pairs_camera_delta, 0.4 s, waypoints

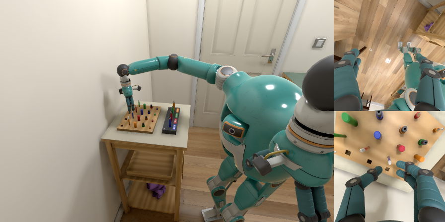R -226 -22 1074, 5 86 52, 35 47 -81, 31, tips 0 -24 146, 12 23 147, -12 23 147. L 206 163 333, 1 83 56, -26 -54 80, 126, tips 0 75 145, 12 -74 147, -12 -74 147. Base. Camera 1525, -1 -83 -55

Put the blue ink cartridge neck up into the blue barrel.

R: position x=+0 y=+10 z=+7 grip=-12 thumb thumb_x=+0 thumb_y=+6 thumb_z=+0 index index_x=+0 index_y=-5 index_z=+0 middle middle_x=+0 middle_y=-6 middle_z=+0 | L: position x=+0 y=+0 z=+0 rotation rx=-0.1 ry=+0.0 rz=+0.0 | base forward=+0 left=+0 turn_left=+0.0
